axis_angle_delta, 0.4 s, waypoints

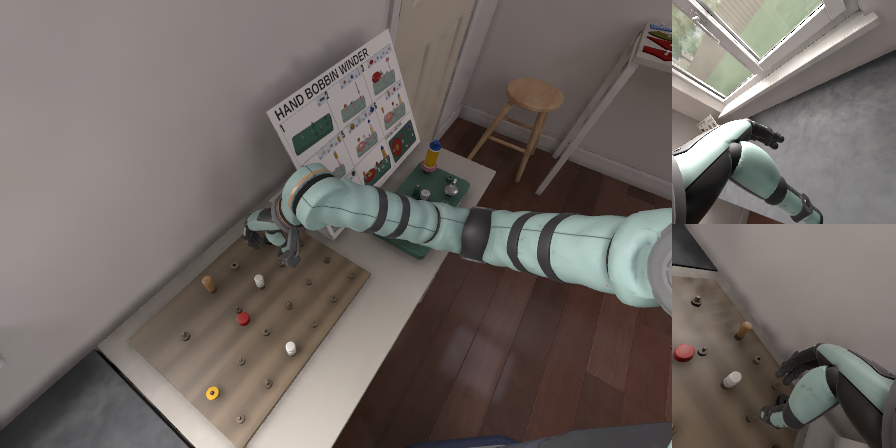R 483 -483 92, -1 0 -100, 86 -51 -1, 37, tips 13 15 104, 20 64 105, 5 64 105. L 538 159 318, 0 0 -100, -100 0 0, 81, tips 13 10 103, 18 -89 104, 3 -90 105. Base. Camera 402 -136 612, -7 -60 -79, -100 8 3

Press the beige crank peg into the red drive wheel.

right position: 11.7 4.0 -1.2; rotation: 0.05 -0.12 0.99 4.6; gripper: 3.6; thumb: 0.0 0.1 0.0; index: 0.0 0.0 0.0; middle: 0.0 -0.1 0.0
left position: 0.0 0.0 0.0
